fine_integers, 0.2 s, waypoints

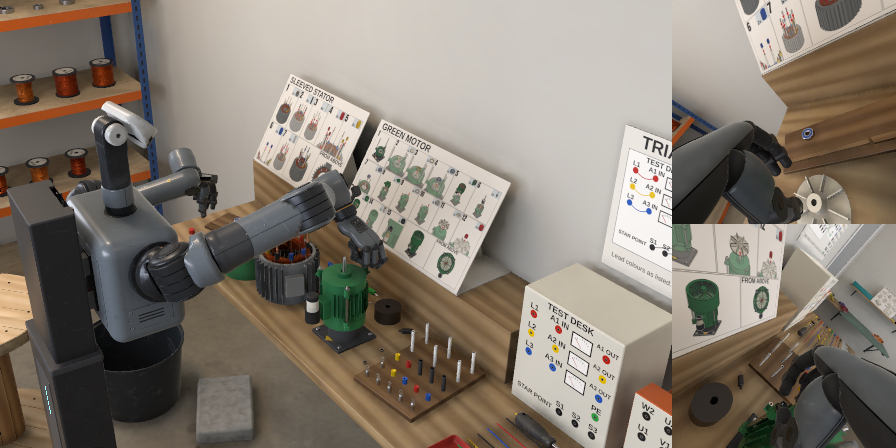R 615 -109 185, 0 0 -100, 27 -96 0, 5, tips 17 31 108, 25 61 109, 6 44 74, -13 40 67. L 452 506 119, 0 0 -100, -70 -72 1, 36, tips 17 -20 123, 26 -73 125, 6 -73 125, -13 -40 67. Base. Camera -403 -1595 1292, 46 74 -48, 85 -53 0
61526,-10886,18451,31108,4237,-48,460,1723,3120,10757,2519,6082,10938,560,4380,7449,-1311,4031,6668,45225,50592,11870,29052,-11821,-26,3647,1688,-2026,12348,2591,-7300,12456,560,-7347,12460,-1311,-4035,6669,0,0,0

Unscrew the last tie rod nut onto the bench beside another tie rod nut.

61297,-10728,18455,31360,1235,-246,435,1658,3136,10740,2501,6089,10934,560,4381,7461,-1329,4067,6584,45274,50555,11907,29042,-11855,-26,3670,1718,-1989,12352,2603,-7219,12451,560,-7341,12455,-1321,-4048,6622,0,1,6
